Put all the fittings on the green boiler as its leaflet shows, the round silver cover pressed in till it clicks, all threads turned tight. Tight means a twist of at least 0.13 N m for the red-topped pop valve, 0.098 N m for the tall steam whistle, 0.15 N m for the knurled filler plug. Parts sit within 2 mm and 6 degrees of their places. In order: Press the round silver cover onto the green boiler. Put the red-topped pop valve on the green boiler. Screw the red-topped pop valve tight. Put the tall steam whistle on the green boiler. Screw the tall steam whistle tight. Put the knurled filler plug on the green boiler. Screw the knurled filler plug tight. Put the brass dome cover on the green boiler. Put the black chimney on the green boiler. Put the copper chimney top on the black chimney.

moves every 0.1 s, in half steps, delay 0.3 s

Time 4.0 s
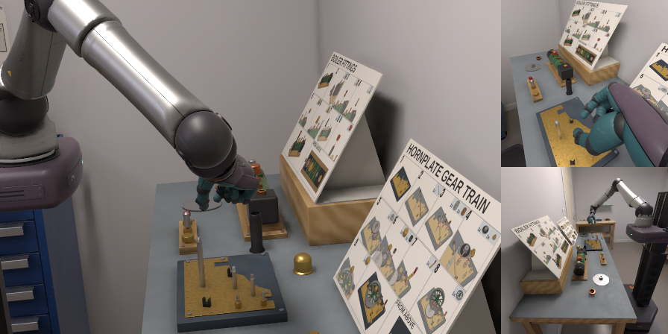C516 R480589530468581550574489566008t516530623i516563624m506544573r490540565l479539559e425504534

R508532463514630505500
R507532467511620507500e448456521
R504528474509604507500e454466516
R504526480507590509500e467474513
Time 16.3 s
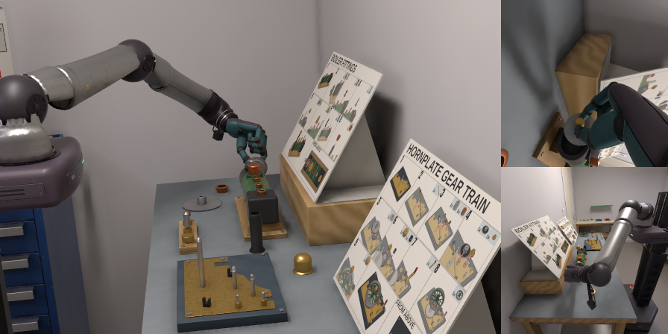C516 R496622700507563422600500509002t515535624i516559625m506545562r490542556l478541551e429544666

R501498470
R500500474
R501500470
R503500466
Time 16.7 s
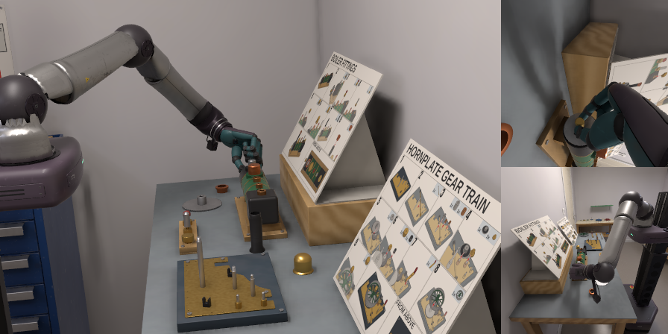C516 R494624691509562422599499511002t516535624i516559625m506545562r490542556l478541551e430536664

R504500462
hold
hold
R502504474
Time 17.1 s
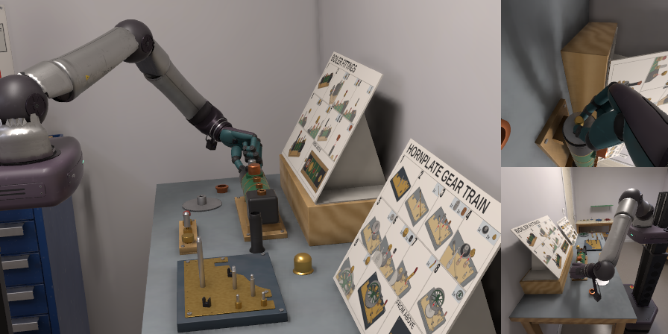C516 R494624691510562422599499512001t518535624i516559625m506545562r490542556l478541551e430533663

R502504484
R501504492
R500502498
R500502502
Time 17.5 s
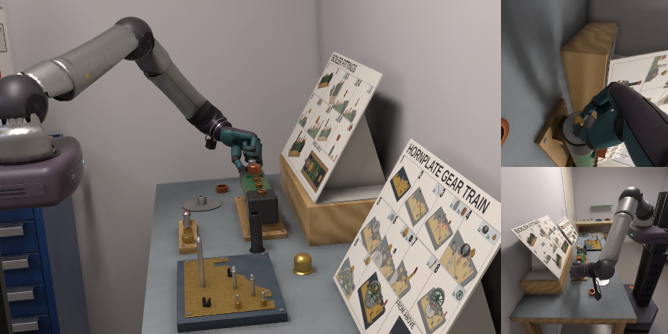C516 R494624690510563423599500513001t518535624i516559625m506545562r490542556l478541551e430532663

R500502504
hold
hold
hold
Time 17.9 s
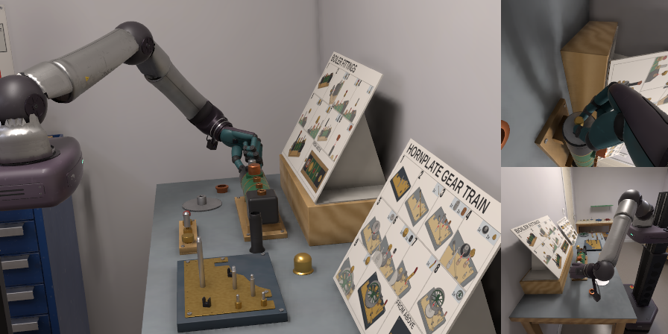C516 R494624691509562422599500511002t517535624i516559625m506545562r490542556l478541551e430535663

Rt502523491i504478490r500501500
Rt501508498i502492498
Rt500499500i499501500r500499500
R498502502t499497500i497503500r500499500
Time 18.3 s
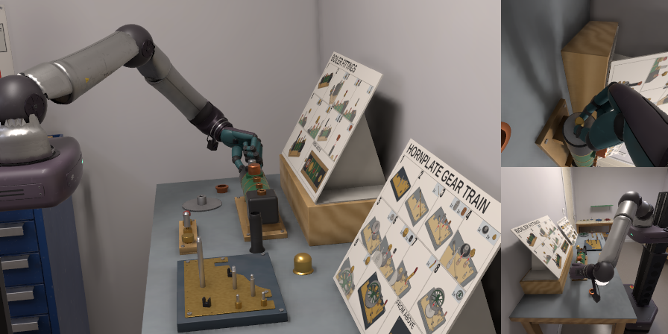C516 R494624691509561421599500511002t516535624i517559625m506545562r490542556l478541551e430536664

Rt500496499i498505499
Rt500492499i499509499m500499505r500500503l500500503
Rt500493500i500506500m500499504r500499504l500499503
Rt499496500m500499507r500499507l501498506
Rm500500503
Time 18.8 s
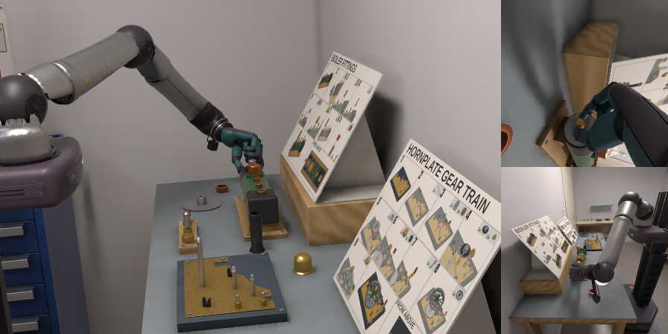C516 R494625692509561421599500511007t516531624i515562625m506545562r490542556l478541551e430537664

Rm500500502r500500504l500500503
Rm500500502r500500502l500500502
Rr500500502l500500502
Rm500500502
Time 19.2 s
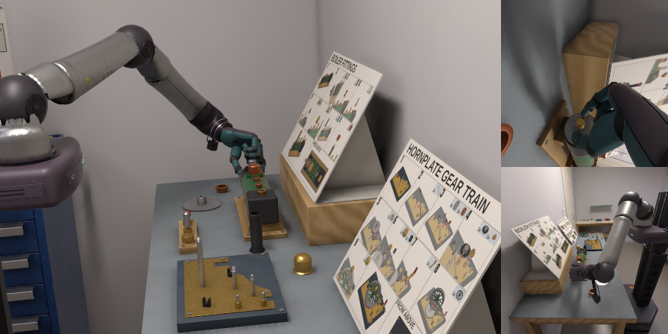C516 R494624692509561421599500511016t515525624i515569625m507544569r490540563l479539557e430536664

Rm500500502
Rm500500502
R498494502m500500502
R497492506m500500502e493508507
R497492508e491508507
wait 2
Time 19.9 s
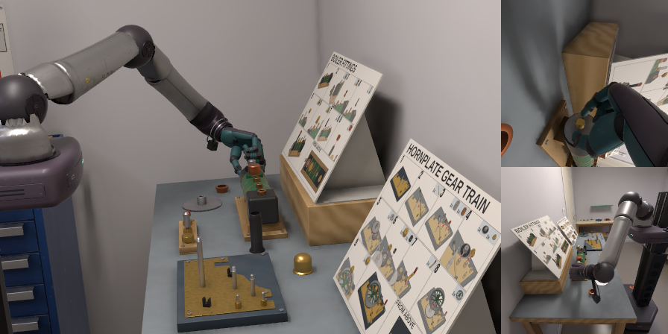C516 R494624692509561421599500511016t515525624i515568625m507543572r490540566l478539559e430536664

hold
Rt500500501
Rt500496501i500506501m499500504
Rt499485502i500516502m498505523
Rt500473501i503525501m498528544
Rt500469498i506528498m501552543
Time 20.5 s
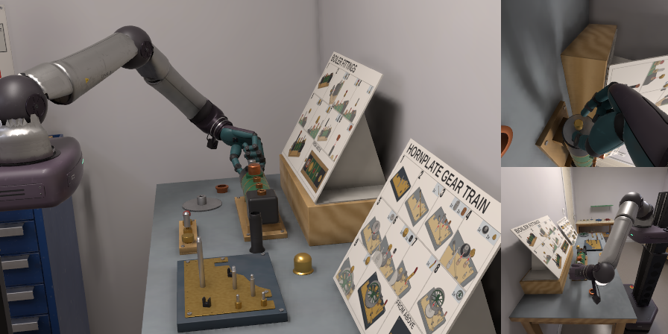C516 R494624693509561421599500511016t515525624i515568625m507543574r490540566l478539559e429537665

Rt501478497i505519497m502552526
Rt500489497i504511497m501535507
Ri503504499m500517500
hold
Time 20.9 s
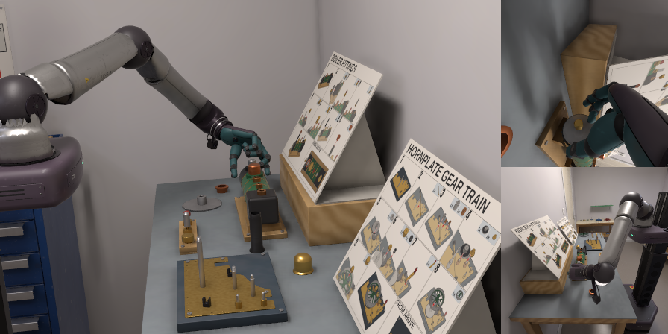C516 R494624693509561421599500511068t515499626i519595627m505569619r490540566l478539559e429537665

hold
R495484514t500508501i500494501m500495500
R491470527502494500500t500517501i500488501m500488500
R478458522508480503500t500516501i500487500m500488500
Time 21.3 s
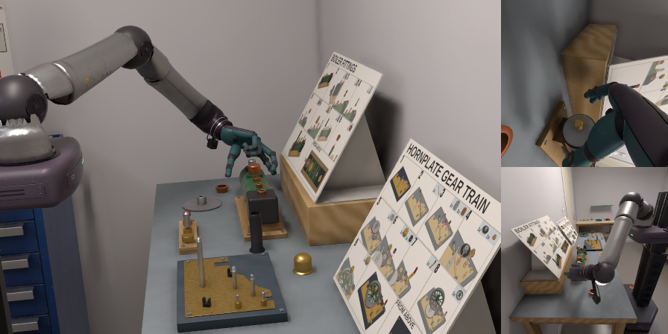C516 R494624693509561421599500511096t515488623i523606624m506605625r490540566l478539559e429537665

R464454503516466506500t500514500i500489500m500488500
R452456477519456508500t500514500i500488500m500488500
R450466455523448510500t500514500i500487500m500488500
R452480437525442512500t500513500i500488500m500488500
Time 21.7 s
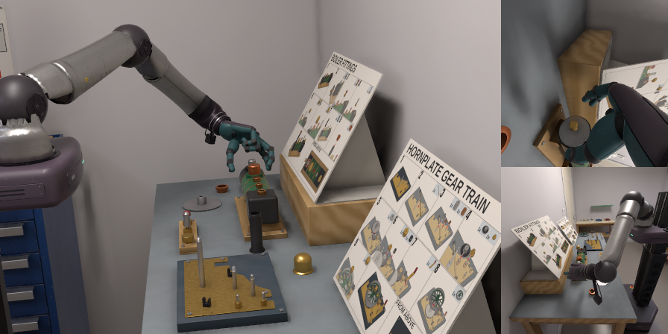C516 R493620697512562423599500515077t515503624i524594625m506595625r490540566l478539559e428534665

R451488423525438516500t500510500i500488500m500488500e469370421
R454494419522440518500t500507500i500489500m500488500
R457498426520442520500t500501500i500498500m500499500e470412431
R463500430518444522500t501512497i499494498m500494498r500500498l501500498e491432427
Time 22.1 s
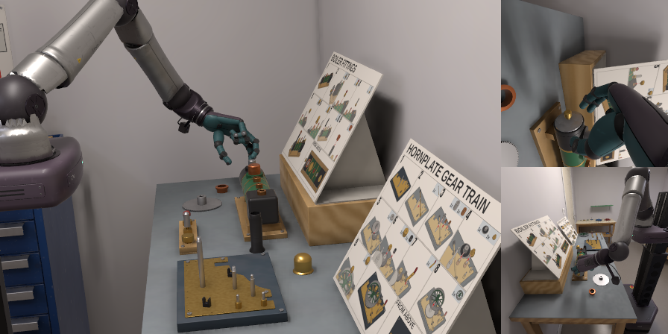C516 R486614692530572438590501543045t515519624i524578625m506581625r490540566l478539559e424509655

R467502430516444524500t500502499i500498499m500497499r500499500l501500500e527446408
R468502433514446523500t501512497i500492499m500491498r500500498l500500499e566460382
R470502437514448523500t500497501i501502501m500501501r500500501l500500501e581474365
R474500441512448523500t501509498i500497499m500497499r500501499l500500499e582486357
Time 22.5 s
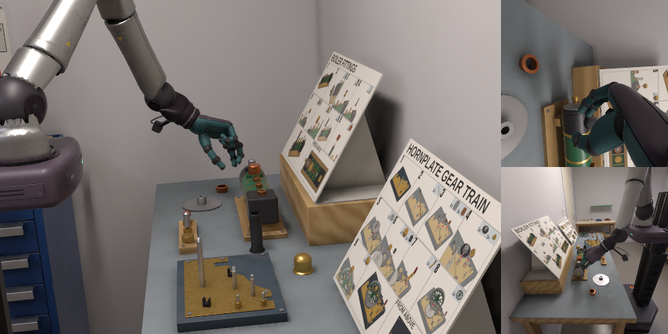C516 R479614681540583461569501572029t515527624i523570625m506572625r490540565l479539559e419492642

R475498445510448523500t499493502i500503501m500502501r500500501l500500501e579498351
R477498446510448523500t500502500i500497500m500497500r500500499l501500500
R477498444508448523500t499492502i500502501m500501501r500500501l500500501
R478498440508446525500r500500501
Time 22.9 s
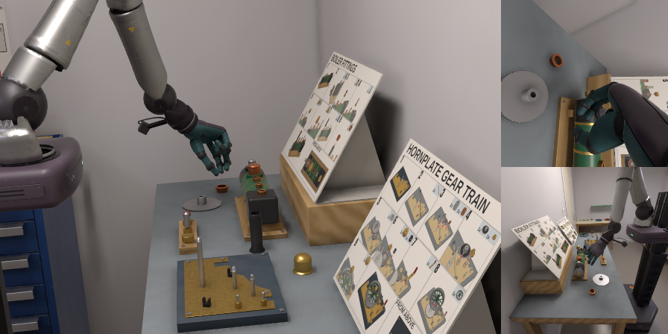C516 R474615671537591480542503591019t516533623i524566624m506567624r490540565l479539559e430486621

R478498438506444525500
R478498434503442526500
R474498417501432530500e532594318
R467498402497422534500e519594343
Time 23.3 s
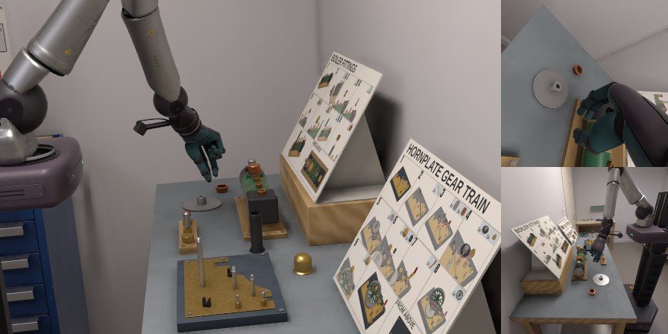C516 R468616662528596494512503599023t515528624i524567625m506566625r490540566l479539559e442489593

R463498402495428530500
R468498419496442524500
R479500450497466514500
R492500477499484508500
